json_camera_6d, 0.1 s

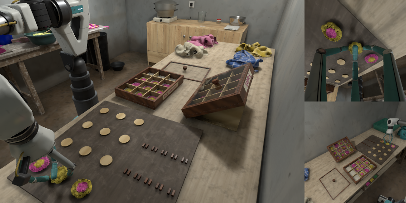R -264 191 510, -5 64 76, -95 -26 16, 53, tips 0 -33 200, 30 18 200, 27 -15 166. Base. Camera 472, -1 -83 -56
{"arm": {"position": [-0.264, 0.191, 0.510], "rotation": [-0.303, 0.719, -0.626, -0.952, -0.260, 0.162], "gripper": 0.053, "thumb": [0.000, -0.033, 0.200], "index": [0.030, 0.018, 0.200], "middle": [0.027, -0.015, 0.166]}, "base": [0.000, 0.000, 0.000]}

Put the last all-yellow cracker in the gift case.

{"arm": {"position": [-0.264, 0.192, 0.510], "rotation": [-0.303, 0.719, -0.626, -0.952, -0.260, 0.162], "gripper": 0.038, "thumb": [0.000, -0.027, 0.199], "index": [0.027, 0.010, 0.199], "middle": [0.027, -0.016, 0.166]}, "base": [0.000, 0.000, 0.000]}
